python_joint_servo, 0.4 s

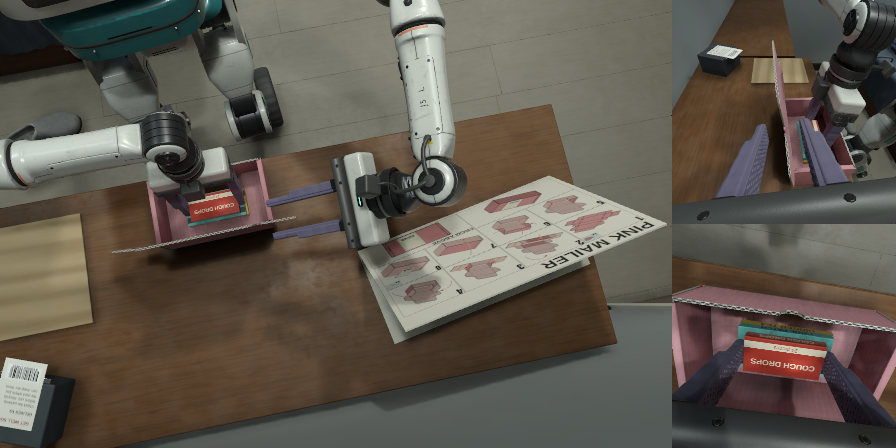R joints 86 5 -92 90 -104 88 -90, 454 42 45, 17 -1 -98, 9 100 0, 94. L joints 103 39 -114 52 -12 88 -85, 556 168 226, -16 -85 -50, -98 9 16, 40. Torso joints 288. Camera 705 211 997, -15 5 -99, 29 96 0
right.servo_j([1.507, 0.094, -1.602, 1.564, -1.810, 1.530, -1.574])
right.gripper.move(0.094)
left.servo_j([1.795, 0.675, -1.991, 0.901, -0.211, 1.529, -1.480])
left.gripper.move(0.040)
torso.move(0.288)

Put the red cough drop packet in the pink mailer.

right.servo_j([1.505, 0.098, -1.603, 1.567, -1.813, 1.527, -1.575])
right.gripper.move(0.105)
